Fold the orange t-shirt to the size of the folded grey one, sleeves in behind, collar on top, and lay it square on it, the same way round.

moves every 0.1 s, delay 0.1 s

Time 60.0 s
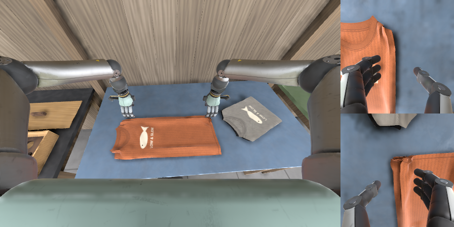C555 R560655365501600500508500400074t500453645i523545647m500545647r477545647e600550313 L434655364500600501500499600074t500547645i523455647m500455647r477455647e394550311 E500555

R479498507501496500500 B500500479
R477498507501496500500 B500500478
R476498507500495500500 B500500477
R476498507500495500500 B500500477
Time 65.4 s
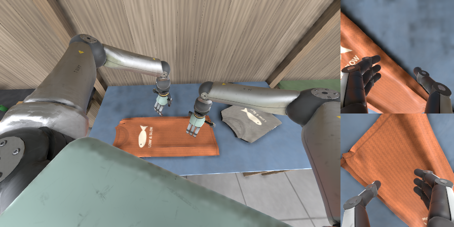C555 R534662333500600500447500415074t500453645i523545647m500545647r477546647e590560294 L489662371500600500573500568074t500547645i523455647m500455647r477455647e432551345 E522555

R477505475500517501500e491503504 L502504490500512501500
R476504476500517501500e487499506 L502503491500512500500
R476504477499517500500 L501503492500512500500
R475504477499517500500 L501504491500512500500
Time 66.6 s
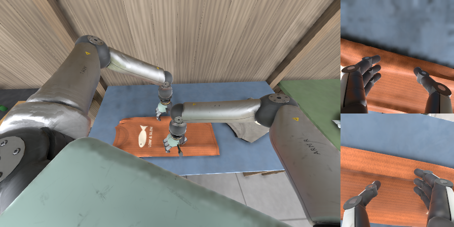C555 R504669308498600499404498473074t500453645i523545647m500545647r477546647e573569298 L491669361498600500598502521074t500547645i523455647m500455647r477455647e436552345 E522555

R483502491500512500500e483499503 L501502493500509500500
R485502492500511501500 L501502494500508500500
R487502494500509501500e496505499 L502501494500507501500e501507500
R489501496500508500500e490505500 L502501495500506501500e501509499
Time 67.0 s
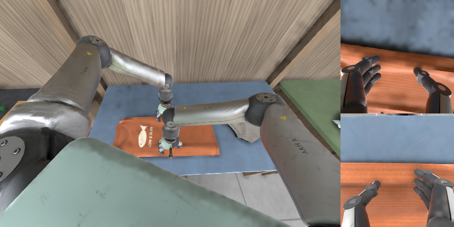C555 R497670305497600499401497490074t500453645i523545647m500545647r477546647e566570299 L492670359498600500600502508074t500547645i523455647m500455647r477455647e437552345 E522555

R494500497e493504500 L501500497e500506500
L500499498e500504500
Le501501500
hold
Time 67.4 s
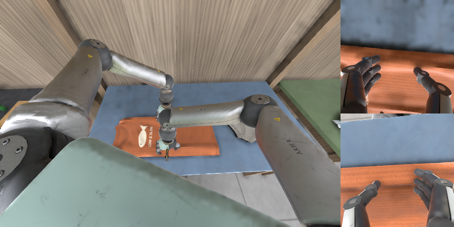C555 R494671304498600499400498495074t500453645i523545647m500545647r477546647e563571299 L492671358497600500600503505074t500547645i523455647m500455647r477455647e436555345 E522555

hold
hold
R501499500
R502499500 L501499499
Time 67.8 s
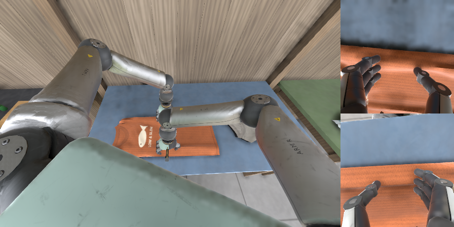C555 R494671304498600500400498495074t500453645i523545647m500545647r477546647e563571299 L492671358497600500600503505074t500547645i523455647m500455647r477455647e436554345 E522555

hold
L501498499
hold
hold
R500502499 L500501498
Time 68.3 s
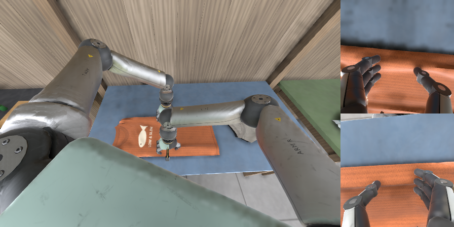C555 R495671304498600499400498495074t500453645i523545647m500545647r477546647e564571299 L492671358497600500600503505074t500547645i523455647m500455647r477455647e436554345 E522555

R500505499 L501505498
R500506499 L501507499
R500507500 L500508499
R501508500 L500508498
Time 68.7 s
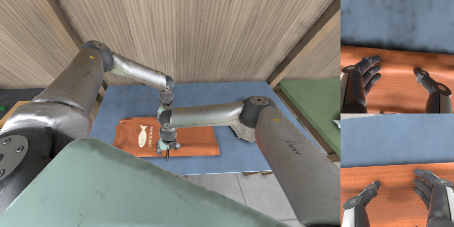C555 R495673304498600499400498495074t500453645i523545647m500545647r477546647e563573299 L492673358497600500600503505074t500547645i523455647m500455647r477455647e437556345 E522555

R500508499 L500508498
R500507499 L501507499
R500506499 L501505499
L500502499
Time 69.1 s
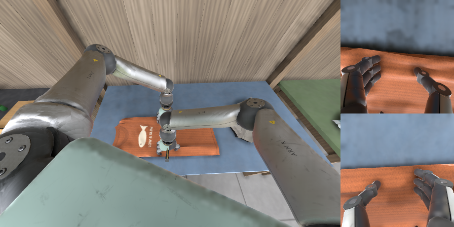C555 R494677305498600499400498495074t500453645i523545647m500545647r477545647e562575299 L492677358497600500600503505074t500547645i523455647m500455647r477455647e438559345 E522555

L500501499
Lt500501500
Rm500501500
hold
L500501498
Rt500502500i500498500m500499500r500499500 Lt500499500i500502500m500502500r500502500
Rt500504500m500498500 Lt500497500
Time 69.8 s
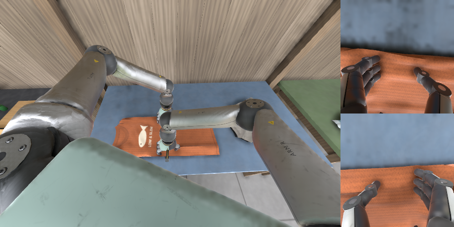C555 R494677305498600500400498495074t500453645i523545647m500545646r477545647e562575299 L492678359498600500600502505074t500546645i523455647m500455647r477455646e438559346 E522555

Rt500508500i500496500m500496500r500496500 Lt500493500i500504500m500504500r500504500
R501502499t500513499i500494500m500493500r500494500 Lt500489500i500505500m500505500r500506500
Rt500515499i500493500m500492500r500492500 Lt500488500i500506500m500506500r500506500
Rt500515499i500492500m500491500r500491500 L499501499t500488499i500507500m500507500r500507500
Ri500493500m500492500r500492500 Li500507500m500507500r500507500
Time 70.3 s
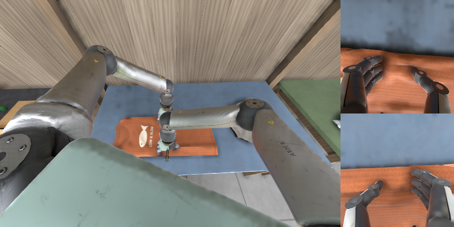C555 R494677305498600500400498495057t500464644i523538647m500539646r477539646e562575299 L493678358498600500600502505059t500537644i523460647m500460646r477460646e438559346 E522555

Rt500506500m500493500 Lt500495500
Rt500503500i500496500r500495500 Li500504500m500504500r500504500
Rt500499501i500498500m500498501r500498500 Lt500500501i500502500m500502500r500502500
Rt500495501i500501500m500501500r500501500 Lt500504501i500499500m500499500r500499500
Rt500493501i500504500m500503500r500503500 Lt500506501
Rt500493501m500504500r500504500 Lt500506500i500498500r500498500
Rt500492501i500504500m500504501 Lt500507500m500499500
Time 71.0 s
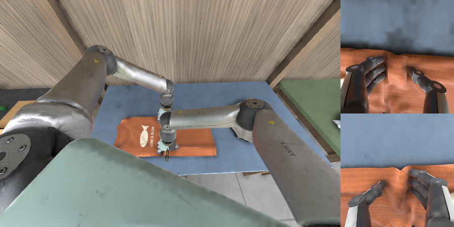C555 R494677305497600500400497495050t500467644i523535647m500534646r477535646e562575299 L492678359498600500600502505053t500534645i523464647m500463646r477464646e438559346 E522555

Rt500492501m500504501r500503501 Lt500507500m500498500
Rr500503501 Li500498500
Rt500496501i500499500m500501501r500500501 Lt500501501i500501500m500501500r500501500
Rt500499500i500501500 Lt500496500i500502500m500502500
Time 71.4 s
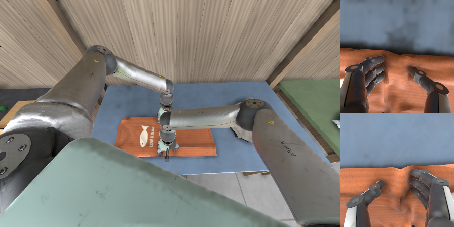C555 R494677305498600500400498495058t500462645i523538647m500537646r477538647e562575299 L492678359498600500600502505059t500539644i523463646m500462646r477463646e438559346 E522555

R502503499t500504500i500498500m500498500r500498500 Lt500492500i500504500m500504500r500504500
Rt500509499i500496499m500496499r500496499 Lt500488499i500506500m500506500r500506500
Rt500512498i500494499m500494499r500494499 Lt500487498i500507499m500507499r500507499
Rt500517497i500491499m500491499r500491499 Lt500488498i500508499m500508499r500508499
Rt500516497i500491499m500490499r500490499 Lt500493499
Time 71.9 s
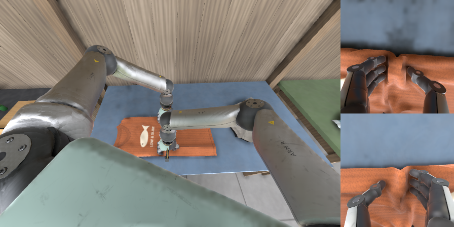C555 R494677305498600500400498495050t500467644i523535646m500534646r477535646e562575299 L492678359498600500600502505045t500530644i523467646m500467646r477467646e438559346 E522555

Ri500492499 Lt500497500i500504500m500504500r500504500
Rt500505500i500495500m500494500r500494500 Lt500500501
Rt500500501 Lt500502501i500501501m500501501r500501501
Rm500498501 Lt500503502
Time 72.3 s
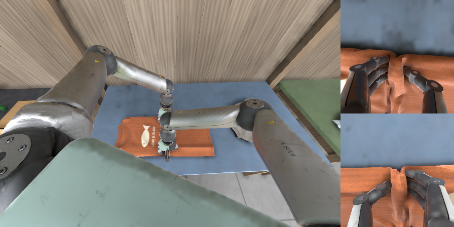C555 R494678305497600500400497495028t500480642i523526645m500526645r477526645e563576299 L492678358497600500600503505035t500525643i523473646m500472646r477472646e438559346 E522555

Rt500497502i500500501m500499501r500499501 Lt500505502i500500501
Rt500495502m500500501r500500501 Lt500502501i500501500
Rt500494502m500501501 Lt500500501
Rt500493502 Lt500496500i500503500m500502500r500502500
Rt500493502m500501501 Lt500493498i500504499m500504499r500504499
Rt500497502i500499501m500500501r500499501 Lt500491498i500506499m500506499r500506499
Rt500499501 Lt500489497i500507499m500507499r500507499
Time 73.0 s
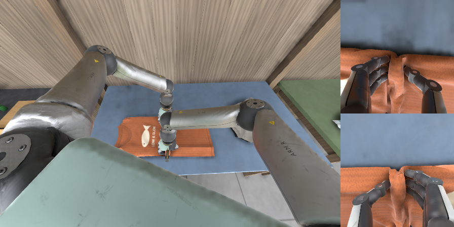C555 R494677305497600500400497495031t500476644i523525646m500525646r477526646e563575299 L492678359497600500600503505032t500523644i523474646m500473646r477473646e438559346 E522555

Rt500504500i500497500m500498500r500497500 Lt500492498
Rt500509498i500495498m500495499r500495498 Lt500496500
Rt500510497i500494498r500494498 Lt500500501
Rt500511497i500494499m500494499r500493499 Lt500502502m500501501r500501501
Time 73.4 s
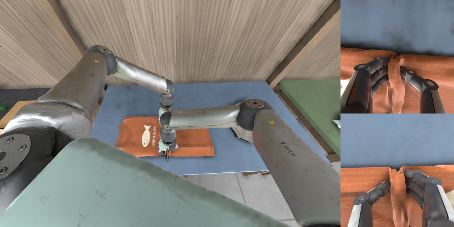C555 R494677305497600500400497495025t500480643i523522646m500523646r477523646e563575299 L492678358497600500600503505018t500515642i523480645m500479645r477479645e439559346 E522555

Rt500510497i500494499m500494499r500493499 Lt500501501m500502501r500502501
Rt500510497i500494499m500493499r500493499 Lt500499500i500502500m500503500
Rt500510497i500494499m500492499r500492499 Lt500497499i500503500m500504499r500504499
Ri500494499 Lt500493498i500505500m500506499r500506499
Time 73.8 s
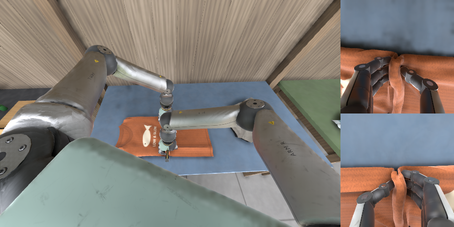C555 R494678305497600500400497495014t500487641i523517645m500519645r477518645e563576299 L492678358497600500600503505018t500516643i523481645m500480646r477480646e439559346 E522555

Rt500509497i500494499m500492499r500493499 Lt500490497i500506499m500507499r500506499
Lt500486494i500509498m500509498r500508498
Rt500511495i500494498m500491498r500492498 Lt500486493i500509497m500509497r500509497
Rt500512495i500494498m500490498r500492498 Lt500488495i500508498m500509498r500508498
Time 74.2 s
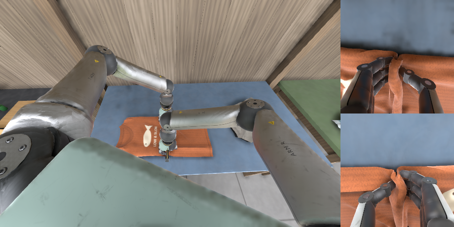C555 R494678305497600500400497495010t500490642i523513645m500517645r477515645e563576299 L492678358497600500600503505007t500509641i523486645m500484645r477485645e439559346 E522555

Rt500515493i500492498m500489497r500491497 Lt500487494i500509497m500510497r500508498
Rt500517491i500491497m500488496r500490496 Lt500484492i500509497m500511496r500509497
Rt500517491m500487496r500489496 Li500510497m500512496r500509497
Rt500517491 Lt500483491r500509497
Ri500492497
Rm500487496 Li500510496m500513496r500509497
hold
hold
Ri500492497
Lr500510496
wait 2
R502501499
R501496499501500498500 L500494498500500498500
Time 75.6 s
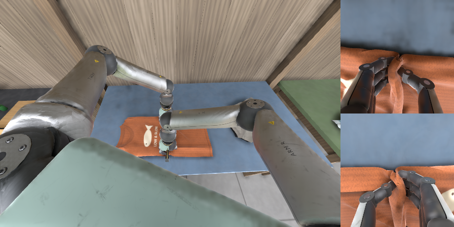C555 R494678305497600500400497495007t500491642i523511645m500516645r477512645e563576299 L492678358497600500600503505006t500508641i523488645m500485646r477488645e439559346 E522555

R500490499501500497500 L498487498500500497500
R495481499i500492497 L494479498
R490473499t500518491m500487496r500490497 L490472498
R489471499e490483504 L488471497t500482491
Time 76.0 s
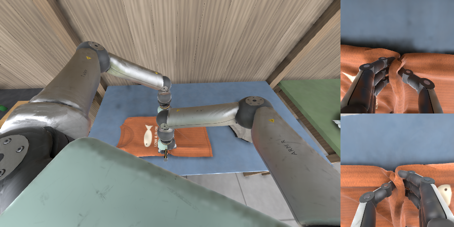C555 R493672305500600500400500495007t500491642i523510644m500516646r477512645e560573299 L490672358500600500600500505006t500508642i523489645m500485646r477489645e434556345 E522555

R488473499e487478504 L488473497
R487474499t500518490i500492497m500486495r500490496e486474504 L488474498i500510496
R487475499e487477503 L488475499t500482490m500514495
R487475499m500485495r500489496e487477502 L487476498
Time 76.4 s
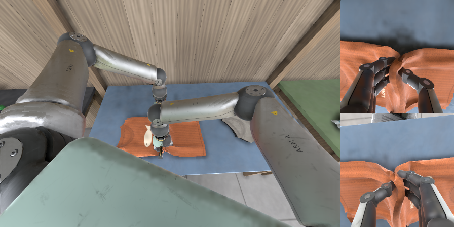C555 R486660305500600500400500495007t500491642i523509644m500516646r477512645e554562301 L484660357500600500600500505006t500508642i523489645m500484646r477489645e424548343 E522555

R487475499e486474501 L488474498
R487474498e487476501 L488474498
R488474499t500519490e490477500 L488474497
R491474500500499500500e490474498 L487474497500498500500
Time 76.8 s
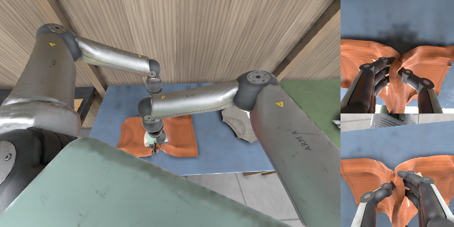C555 R481650305500600500400500495007t500491642i523509644m500516646r477511646e550553302 L479650357500600500600500505006t500508642i523489645m500485646r477489645e418543341 E522555

R494473500500496500500e495474498 L486473498500496500500
R495472499500495500500i500492497e495474497 L486473498500495500500
R495473499500495500500e495473496 L487473497500495500500
R495474499500495500500e495475495 L487474497499495501500
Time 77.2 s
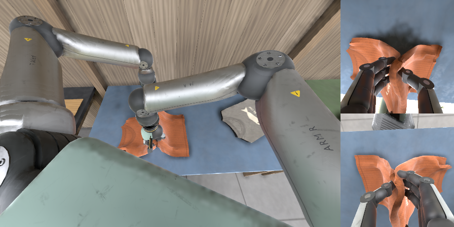C555 R478638305500600500401500488007t500491642i523509644m500516646r477511646e547539300 L472638356501600501599499511006t500508642i523489645m500485646r477489645e408537335 E522555

R495473499500495500500 L486473498499494501500
R495473499500495500500 L486472497500494500500
R496473500500495500500e499491498 L487473497500495500500e486489489
R498476500500494500500m500485495e500487497 L488476497500495500500e492487490
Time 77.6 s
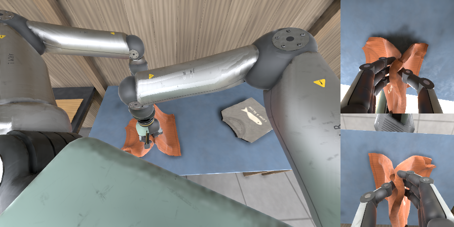C555 R476628305500600500402500482007t500491642i523508644m500516646r477511646e546532299 L467628356501600500598499519006t500508642i523489645m500485646r477489645e403534332 E522555

R501478501500494500500e500478494 L490477497500494501500e493485490
R503478500500493500500e501478493 L491478496500493501500e493489491
R503478500500493500500e501479493 L492478496500493500500e492493492
R503478500500493500500e501481493 L491479497500493500500e492491491
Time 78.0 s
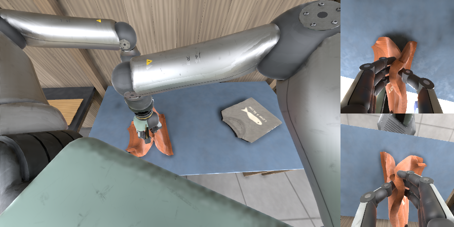C555 R477618306500600500404500471007t500491642i523508644m500516646r477511645e546522295 L461617355500600500596500529006t500508642i523489645m500485646r477489645e397528326 E522555

R502479500500493500500e501484493 L490479497500493500500e494488490
R502479500500493500500e501481491 L491478497500493500500r500509497e494490490
R503479501500494500500r500489496e499478489 L492479496500493500500e495490491
R503483500500495500500e500483492 L493483496500494501500e497490493
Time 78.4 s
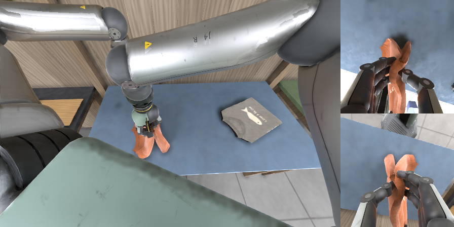C555 R477609307500600500408500461007t500491642i523508644m500516646r477510645e547513291 L457609354501600500592499539006t500508642i523490645m500484646r477490645e394523321 E522555

R503487500500495500500i500493497 L495487497500496501500e498492495
R503489500500496500500t500520489m500484494 L497489497499496500500i500510497e498496496
R503490501500496500500i500493497 L497489498500496500500
R502493500 L498492498
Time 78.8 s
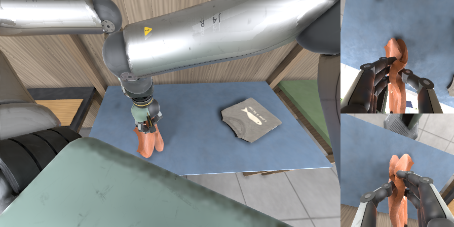C555 R478604307500600500411500455007t500491642i523507644m500516646r477510646e548509290 L455604354500600500589500545006t500508642i523490645m500484646r477490645e392521319 E522555

Lt500481490i500509496m500515495r500509497
Ri500493497
Li500509496
Lr500509496
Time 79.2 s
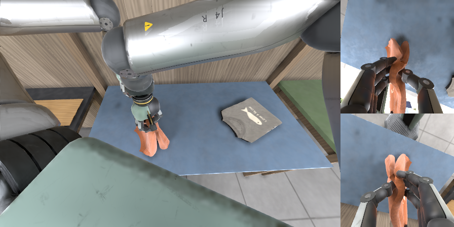C555 R478604308500600500411500454007t500491642i523507644m500516646r477510646e548509290 L455604353500600500589500545006t500508642i523491645m500484647r477491645e392521319 E522555

Li500510496m500516494
R500498498
hold
R502499499 L501500499
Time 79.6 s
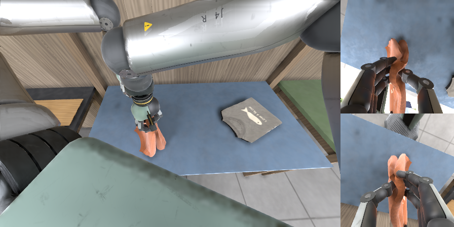C555 R478604307500600500411500454007t500491642i523507644m500516646r477510646e548509289 L455604353500600500589500545006t500508642i523491645m500484647r477491645e392521319 E522555

R507506501 L507506501
R513513504 L513512504
R516515506 L516513506
R517513507 L516513507
